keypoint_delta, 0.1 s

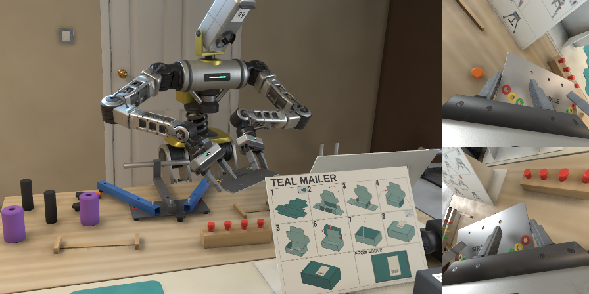R 36 545 1443, 65 72 -22, -61 33 -72, 60. L 160 548 1603, 36 73 -59, -57 -33 -75, 59. Base. Camera 670, 1 28 96, 100 -4 0

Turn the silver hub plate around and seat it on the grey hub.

R504499504498500501506499507 L498498499499498500494497492 B500500499
